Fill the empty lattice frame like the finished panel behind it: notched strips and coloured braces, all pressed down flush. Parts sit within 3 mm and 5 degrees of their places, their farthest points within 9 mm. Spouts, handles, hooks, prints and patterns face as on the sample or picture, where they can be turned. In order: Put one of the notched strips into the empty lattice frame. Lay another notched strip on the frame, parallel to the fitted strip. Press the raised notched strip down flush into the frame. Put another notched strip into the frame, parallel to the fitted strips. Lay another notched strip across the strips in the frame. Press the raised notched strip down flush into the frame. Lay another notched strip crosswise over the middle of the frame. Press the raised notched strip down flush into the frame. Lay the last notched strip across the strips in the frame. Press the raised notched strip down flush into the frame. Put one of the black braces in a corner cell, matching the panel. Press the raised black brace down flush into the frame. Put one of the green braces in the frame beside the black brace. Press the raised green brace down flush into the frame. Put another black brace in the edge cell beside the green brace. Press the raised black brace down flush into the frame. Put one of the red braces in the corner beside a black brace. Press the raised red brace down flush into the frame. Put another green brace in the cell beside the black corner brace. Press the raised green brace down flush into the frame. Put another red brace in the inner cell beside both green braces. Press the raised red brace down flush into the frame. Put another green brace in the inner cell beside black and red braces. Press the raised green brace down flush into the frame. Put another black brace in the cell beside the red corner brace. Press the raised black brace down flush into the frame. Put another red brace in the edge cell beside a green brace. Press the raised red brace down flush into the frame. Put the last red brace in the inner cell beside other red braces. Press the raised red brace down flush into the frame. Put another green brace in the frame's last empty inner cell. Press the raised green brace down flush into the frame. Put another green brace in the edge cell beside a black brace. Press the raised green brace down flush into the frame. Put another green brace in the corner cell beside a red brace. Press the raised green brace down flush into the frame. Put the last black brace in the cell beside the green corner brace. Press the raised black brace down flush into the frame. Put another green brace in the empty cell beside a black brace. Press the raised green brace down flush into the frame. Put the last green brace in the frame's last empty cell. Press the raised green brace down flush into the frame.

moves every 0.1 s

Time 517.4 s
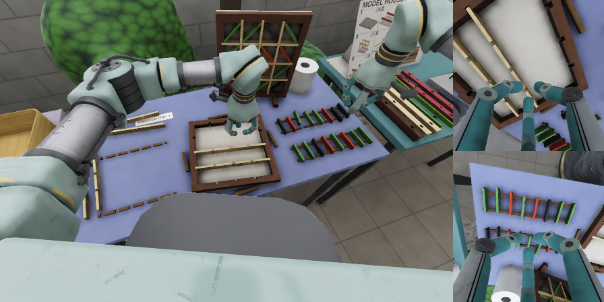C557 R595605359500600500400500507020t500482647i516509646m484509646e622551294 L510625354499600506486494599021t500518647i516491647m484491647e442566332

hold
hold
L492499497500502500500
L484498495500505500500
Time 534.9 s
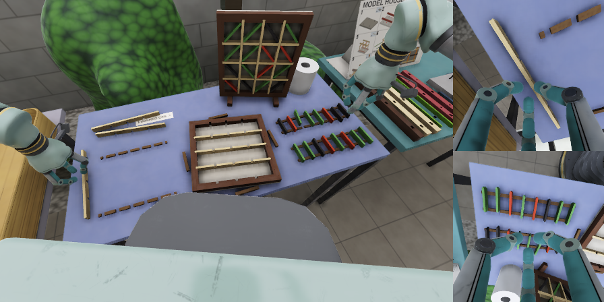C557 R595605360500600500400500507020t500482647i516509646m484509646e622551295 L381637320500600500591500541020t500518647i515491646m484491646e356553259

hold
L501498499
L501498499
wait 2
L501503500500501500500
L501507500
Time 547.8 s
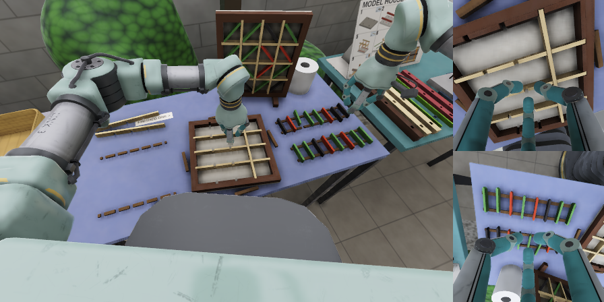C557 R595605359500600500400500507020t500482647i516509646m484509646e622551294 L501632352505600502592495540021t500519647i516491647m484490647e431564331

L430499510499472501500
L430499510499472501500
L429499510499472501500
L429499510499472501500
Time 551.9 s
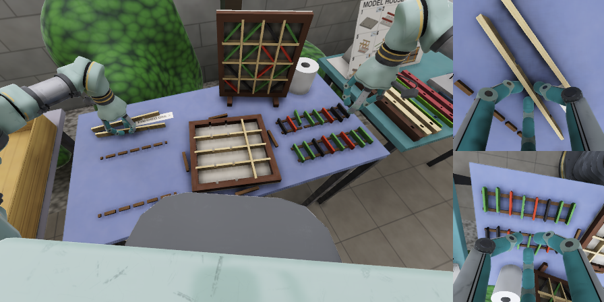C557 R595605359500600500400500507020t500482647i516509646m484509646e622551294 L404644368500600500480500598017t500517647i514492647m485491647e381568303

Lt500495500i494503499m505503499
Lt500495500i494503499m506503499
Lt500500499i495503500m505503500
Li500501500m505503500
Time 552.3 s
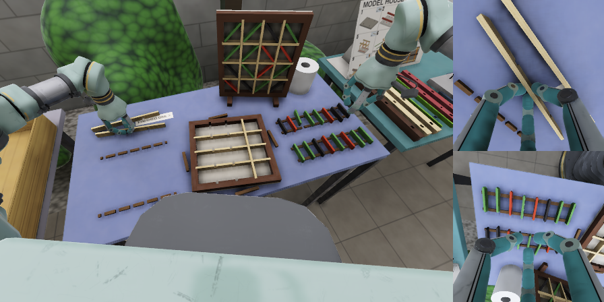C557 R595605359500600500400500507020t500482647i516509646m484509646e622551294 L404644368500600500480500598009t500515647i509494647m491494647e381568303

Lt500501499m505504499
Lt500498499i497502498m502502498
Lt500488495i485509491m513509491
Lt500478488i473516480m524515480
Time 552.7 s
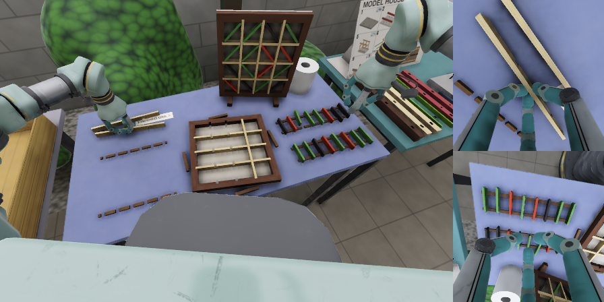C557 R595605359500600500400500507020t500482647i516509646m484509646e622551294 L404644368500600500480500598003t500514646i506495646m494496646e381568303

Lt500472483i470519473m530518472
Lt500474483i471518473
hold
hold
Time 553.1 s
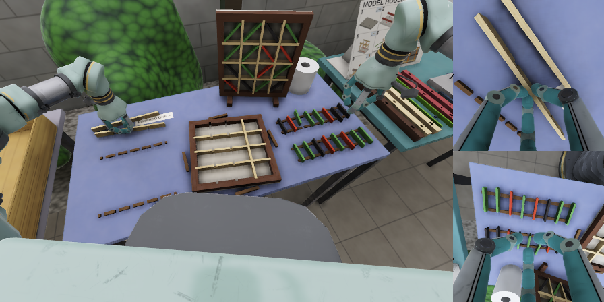C557 R595605359500600500400500507020t500482647i516509646m484509646e622551294 L404644368500600500480500598001t500513646i505496645m495496645e381568303

L500492499t500475484
L500485499
L501474499
L504467498501502500500
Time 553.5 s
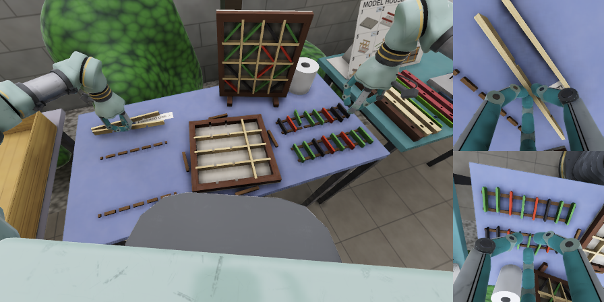C557 R595605359500600500400500507020t500482647i516509646m484509646e622551294 L404639368500600500480500598001t500512646i505495645m495496645e380567303

L515468496501507500500
L527475493500513500500
L543485490500521500500
L556492489500527500500
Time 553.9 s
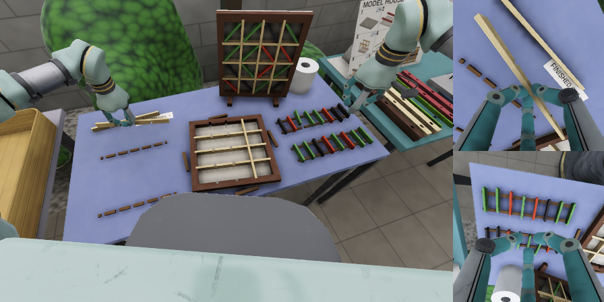C557 R595605359500600500400500507020t500482647i516509646m484509646e622551294 L413632367500600501495499600001t500512646i505495645m495496645e380562304

L564497487500531500500
L568498487500532500500
L568498486501533500500
L568498486501533499500
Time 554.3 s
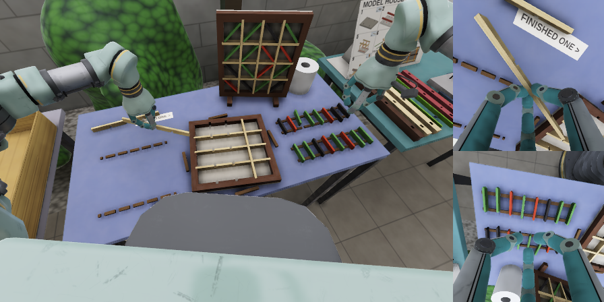C557 R595605359500600500400500507020t500482647i516509646m484509646e622551294 L435631363500600501531499595001t500512646i505495645m495496645e386562310

L567499486500533499500
L567499486500533499500
L567498486500533499500
L568498486500532499500
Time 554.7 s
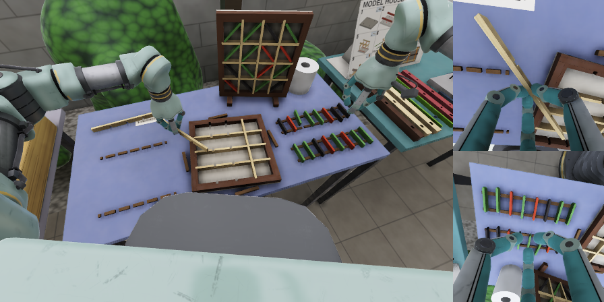C557 R595605359500600500400500507020t500482647i516509646m484509646e622551294 L457631359501600501564499577001t500512646i505495645m495496645e396563318

L568499486500532499500
L568500486500532499500e549504523
L567502486501533499500e552505521
L566505486501533499500e554505519
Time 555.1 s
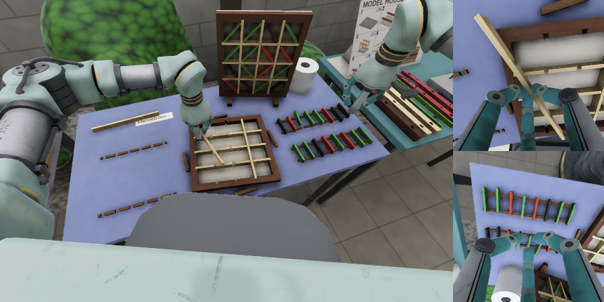C557 R595605359500600500400500507020t500482647i516509646m484509646e622551294 L479632354502600500587498549001t500512646i505495645m495496645e411563326

L564508487500532499500e555506516
L560510488500529499500
L548508490500523499500
L534506492500517499500
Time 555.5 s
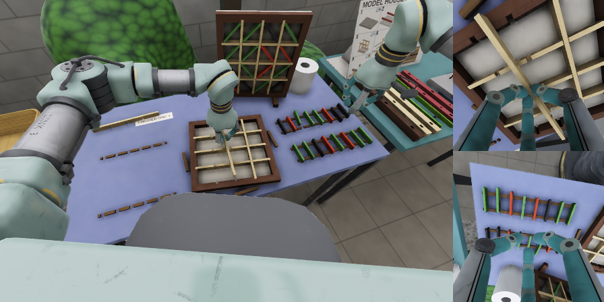C557 R595605359500600500400500507020t500482647i516509646m484509646e622551294 L498635351503600499598498519001t500512646i505496645m495496645e428565330

L518503495
hold
hold
hold
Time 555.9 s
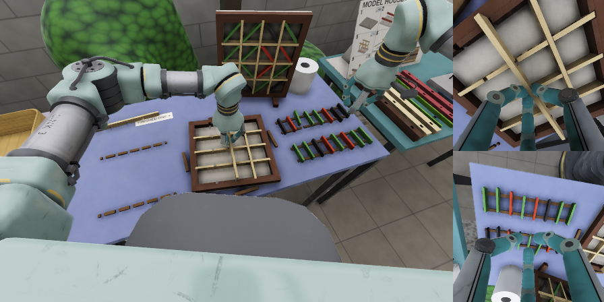C557 R595605359500600500400500507020t500482647i516509646m484509646e622551294 L501636350503600499599497513001t500512646i505495645m495496645e433565331

hold
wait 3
L498498499
hold
hold
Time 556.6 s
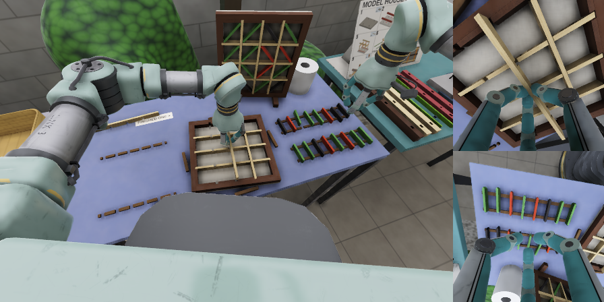C557 R595605359500600500400500507020t500482647i516509646m484509646e622551294 L501636350503600499599497514001t500512646i505495645m495496645e432565331

L498499499
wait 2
L499501499501501501500
L499503499501502502500
L500504499
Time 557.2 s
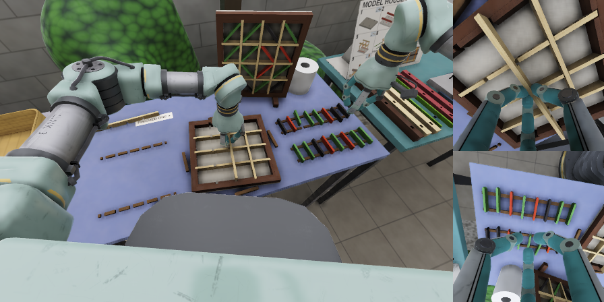C557 R595605359500600500400500507020t500482647i516509646m484509646e622551294 L501637350502600500599498512001t500512646i505495645m495496645e433565331

L500504499
L499503499
L499504499
L498504499
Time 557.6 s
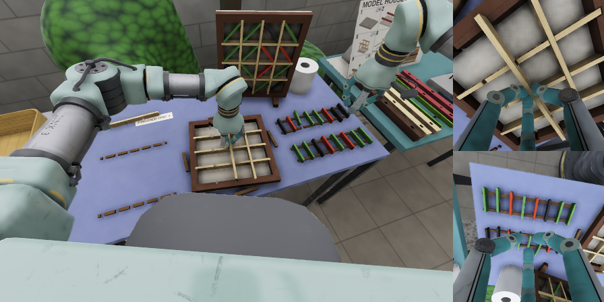C557 R595605359500600500400500507020t500482647i516509646m484509646e622551294 L501639350501600500599499512001t500512646i505495645m495496645e433566331

L499504499
hold
hold
hold
hold
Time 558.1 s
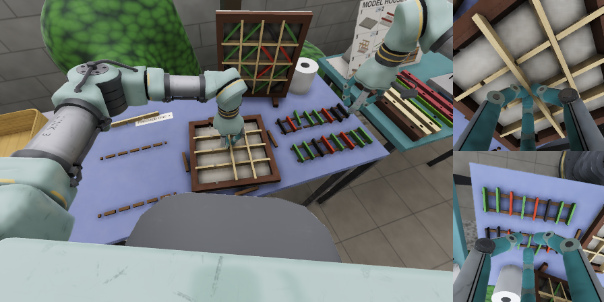C557 R595605359500600500400500507020t500482647i516509646m484509646e622551294 L501640350501600500599499512001t500512646i505495645m495496645e434567331

Lt500487493i484510488m516510488
Lt500499500i499500500m501500500
Lt500501500i501499500m499499500
Lt500502500i502499500m498499500
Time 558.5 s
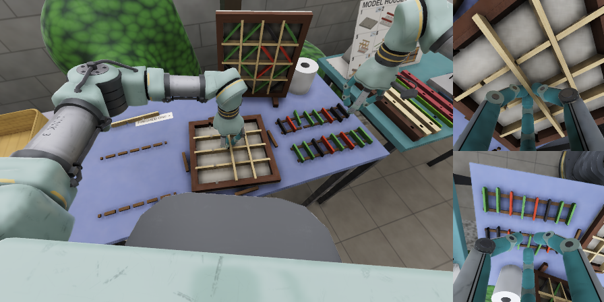C557 R595605359500600500400500507020t500482647i516509646m484509646e622551294 L501640350501600500599499512005t500514646i506494646m493494646e434567331

Lt500503499i503499499m497499499
Lt500507500i508497500m492496500
Lt500507500i509496500m491496500
Lt500504501i508497501
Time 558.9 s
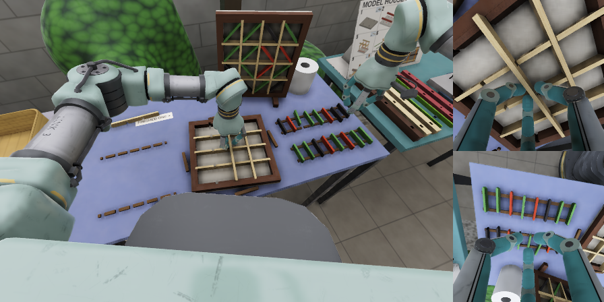C557 R595605359500600500400500507020t500482647i516509646m484509646e622551294 L501640350501600500599499512018t500521646i512492645m487491646e434567331

Lt500499500m496499501
hold
L498497498m499500501
L498494498m498500500
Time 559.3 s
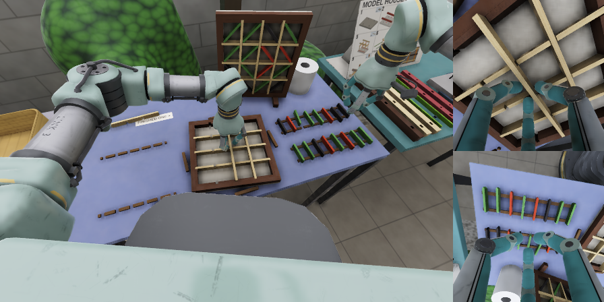C557 R595605359500600500400500507020t500482647i516509646m484509646e622551294 L501639350501600500599499512023t500520646i517490646m484490647e434567331

L498490498
L498487499m499500500
L501487498500499499500
L504489495501499498500
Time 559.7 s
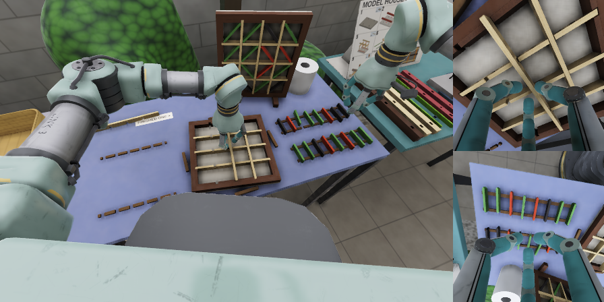C557 R595605359500600500400500507020t500482647i516509646m484509646e622551294 L501636350502600500599498512024t500520646i517490646m482490647e433565331

L508493492501499497500
L510498490501499496500
L509503491501499496500
L506508493
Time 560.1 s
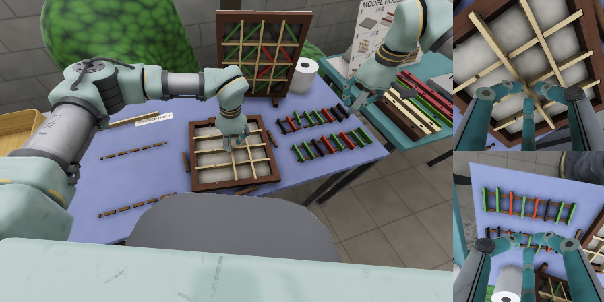C557 R595605359500600500400500507020t500482647i516509646m484509646e622551294 L504636347506600501599494513024t500520646i517490646m482490647e433566331

L502510496
L500512498
L499512499
L499513499
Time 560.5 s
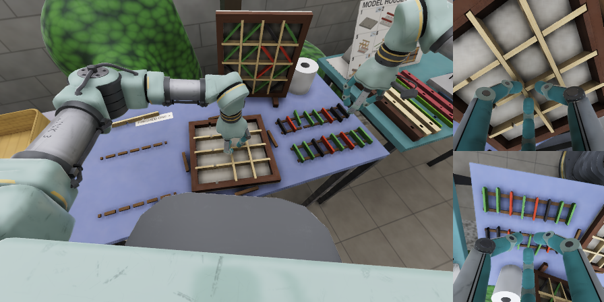C557 R595605359500600500400500507020t500482647i516509646m484509646e622551294 L505640347506600501599494514023t500520646i517490646m483490646e433568330

L499511499
L499511499i501500501
hold
hold
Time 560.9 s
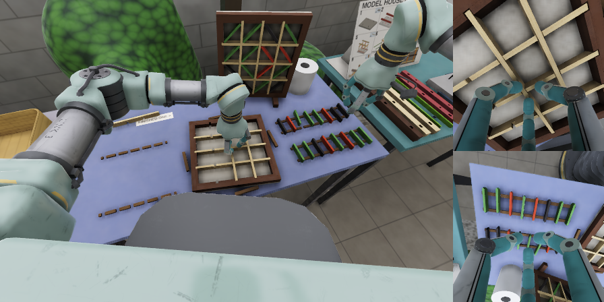C557 R595605360500600500400500507020t500482647i516509646m484509646e622552295 L505640348506600502599494514023t500520646i517490645m483490645e434569331

Lm500499502
hold
Li502500503m500499503
hold
L498510499
L498505499
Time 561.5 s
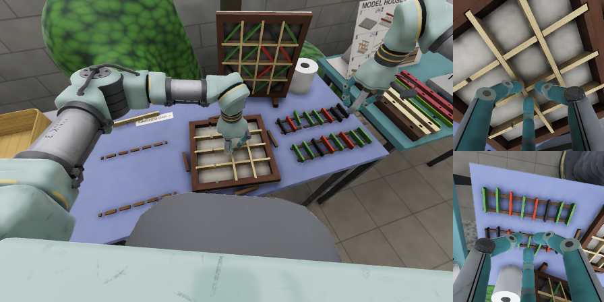C557 R595605360500600500400500507020t500482647i516509646m484509646e622552295 L505640348506600502599494514023t500520646i516490646m483490646e434569331

L498498499i503500502
L495487500500499500500
L489477502500496500500i500501501m500500501
L476474505500489500500t500499500i499500499m501501499
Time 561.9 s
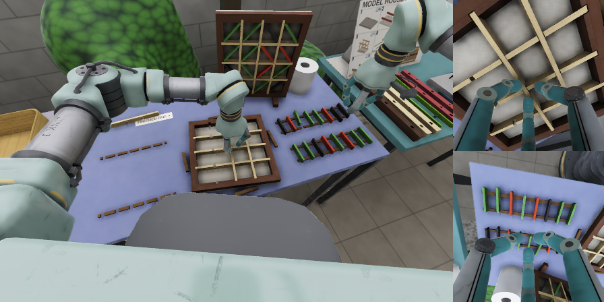C557 R595605360500600500400500507020t500482647i516509646m484509646e621551294 L504637347505600501599495515024t500520646i518490648m483490648e433567330

L462479509500483500500
L448488512500476500500i499500499
L440494516500472500500e452502487
L435497518500470501500e451504484
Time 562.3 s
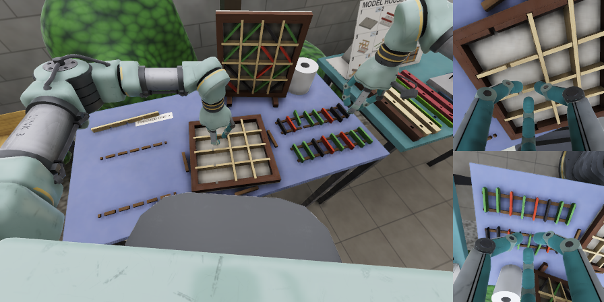C557 R595605359500600500400500507020t500482647i516509646m484509646e622551294 L490632351505600503593494537021t500519646i516491647m484491647e420564329

L434499518499469501500
L434499518499469501500
L434499517499469501500
L434499518499469501500
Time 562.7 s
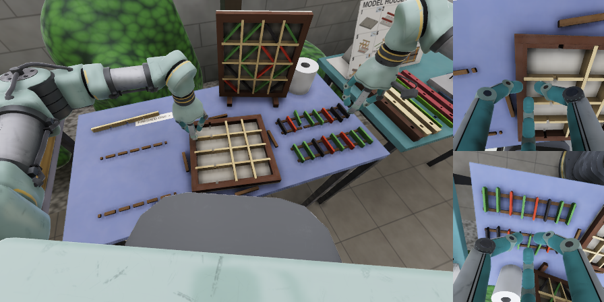C557 R595605359500600500400500507020t500482647i516509646m484509646e622551294 L469632358503600503574496567021t500519646i516491647m484491647e405565322

L434499518499469501500
L434499518499469501500
L434499518500469501500
L434499517500469501500
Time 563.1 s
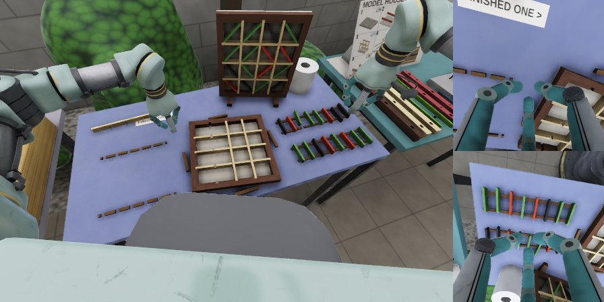C557 R595605359500600500400500507020t500482647i516509646m484509646e622551294 L447632364501600502546497589021t500519646i516491647m484491647e394564316

L434499517499469501500
L434499518499469500500
L434500518499469500500
L435503518499469500500
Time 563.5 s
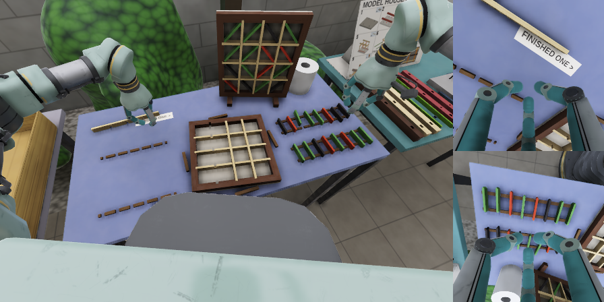C557 R595605359500600500400500507020t500482647i516509646m484509646e622551294 L426632370500600501513499599021t500519646i516491647m484491647e387564311

L435506518499469501500
L437510517499470501500
L441513515500472501500
L453511512500478500500
